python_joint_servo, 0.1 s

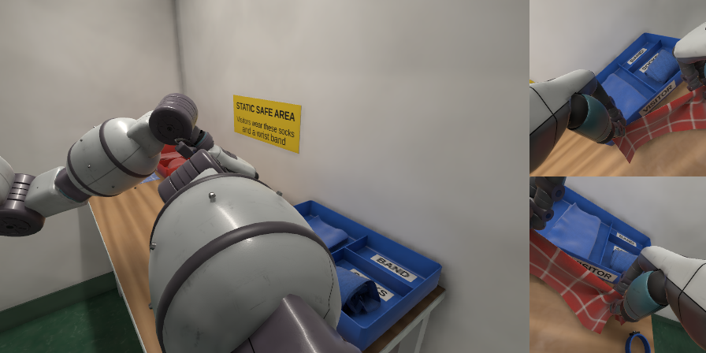R joints 54 40 -78 121 18 -90 86, 536 -65 97, 0 0 -100, 99 -17 0, 0, tips 22 48 153, 31 64 155, 5 58 153. L joints 24 26 -27 122 19 -88 24, 574 108 155, -1 0 -100, -97 23 1, 0, tips 21 -49 154, 29 -62 155, 6 -59 154. Torso joints 570. Base. Camera 283 -411 477, 54 76 -36, 82 -58 1
right.servo_j([0.942, 0.695, -1.363, 2.118, 0.308, -1.572, 1.504])
right.gripper.move(0.000)
right.move_thumb(0.022, 0.048, 0.153)
right.move_index(0.031, 0.064, 0.155)
right.move_middle(0.005, 0.058, 0.153)
left.servo_j([0.415, 0.445, -0.469, 2.125, 0.337, -1.543, 0.425])
left.gripper.move(0.000)
left.move_thumb(0.021, -0.049, 0.154)
left.move_index(0.029, -0.062, 0.155)
left.move_middle(0.006, -0.059, 0.154)
torso.move(0.570)
base.move(0.000, 0.000, 0.000)

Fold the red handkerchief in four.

right.servo_j([0.979, 0.724, -1.371, 2.109, 0.351, -1.493, 1.432])
right.move_thumb(0.026, 0.081, 0.139)
right.move_index(0.028, 0.041, 0.144)
right.move_middle(0.007, 0.051, 0.149)
left.servo_j([0.412, 0.428, -0.471, 2.126, 0.293, -1.567, 0.467])
left.move_thumb(0.026, -0.083, 0.139)
left.move_index(0.029, -0.039, 0.144)
left.move_middle(0.007, -0.049, 0.148)
